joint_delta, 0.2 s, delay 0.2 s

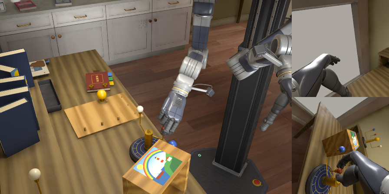R joints -21 4 1 102 -16 -66 -14, 484 -122 149, 19 -36 -91, 89 46 0, 17, tips 13 31 124, 23 61 124, 7 64 125, -10 43 56, -22 42 51. L joints -50 50 60 108 -48 -64 23, 582 243 388, 52 -5 -85, -58 -76 -31, 96, tips 15 12 123, 21 -106 124, 4 -106 125, -13 -107 122, -28 -104 102. Torso joints 683. Base. Camera 1170 270 847, -67 -47 -58, -58 82 1

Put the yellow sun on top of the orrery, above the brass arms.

R507485505560507491497524t502485501i500516501m500513501r500497505l501498505 L499499500502500500500500 B500500500
